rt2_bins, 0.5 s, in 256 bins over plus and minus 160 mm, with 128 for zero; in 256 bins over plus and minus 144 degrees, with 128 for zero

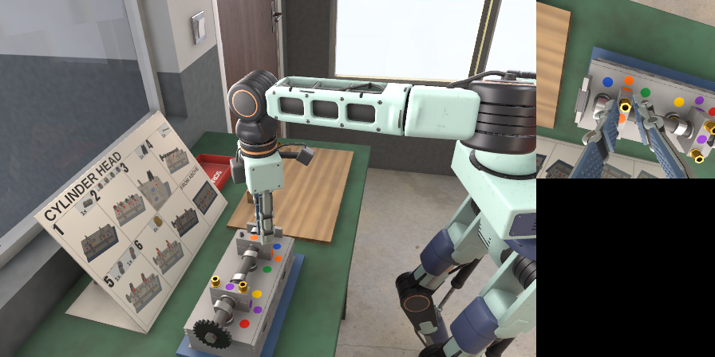R 562 151 144, 0 1 -100, -23 97 1, 22. Base. Camera 532 778 688, 2 -83 -56, -100 1 -6

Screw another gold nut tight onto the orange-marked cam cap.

0 128 128 128 128 128 179 214 128 128 128
